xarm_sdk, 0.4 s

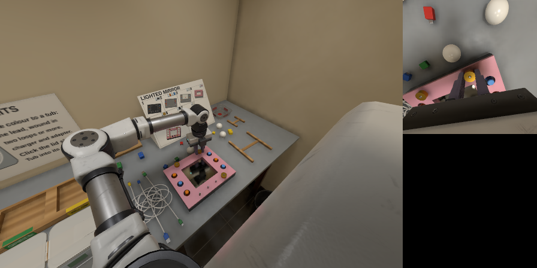R 621 -340 50, 1 0 -100, -21 -98 0, 23. Base. Head -38 40. Camera 237 -52 573, 60 -47 -65, -62 -79 0
arm.set_servo_cartesian([620.5, -339.9, 49.6, 179.8, -0.6, -12.1])
arm.set_gripper_position(180)
base.move(0.0, 0.0, 0.0)
head.move(-38.1, 40.5)

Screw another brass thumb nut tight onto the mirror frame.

arm.set_servo_cartesian([620.5, -339.9, 49.6, 180.5, -0.5, -69.2])
arm.set_gripper_position(104)
base.move(-0.1, -0.1, 0.0)
